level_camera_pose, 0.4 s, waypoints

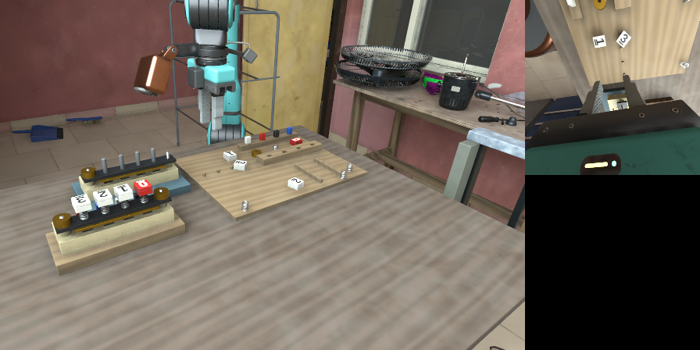R -97 280 768, -1 100 0, 63 1 -78, 37. Camera 402, 2 47 88, 100 -5 0
R476570442499600500563501422037

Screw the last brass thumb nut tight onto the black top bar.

R494579456499600499600501492037
